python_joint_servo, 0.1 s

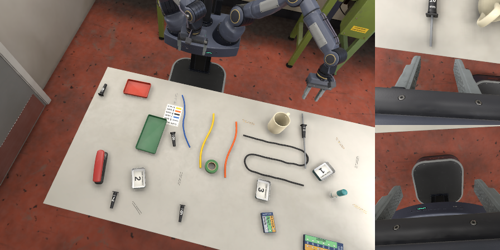R joints -17 24 28 97 -26 77 54, 377 -23 183, 0 0 -100, 0 -100 0, 110. L joints 41 27 -1 66 -3 61 -43, 479 589 123, 30 0 -95, 1 -100 0, 50. Torso joints 472. Base. Camera 1220 75 1117, -43 -4 -90, -19 98 5
right.servo_j([-0.298, 0.427, 0.483, 1.695, -0.455, 1.346, 0.934])
right.gripper.move(0.110)
left.servo_j([0.707, 0.470, -0.019, 1.149, -0.045, 1.059, -0.752])
left.gripper.move(0.050)
torso.move(0.472)
base.move(0.000, 0.000, 0.000)

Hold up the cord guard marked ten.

left.servo_j([0.708, 0.599, 0.003, 1.026, -0.009, 0.992, -0.752])
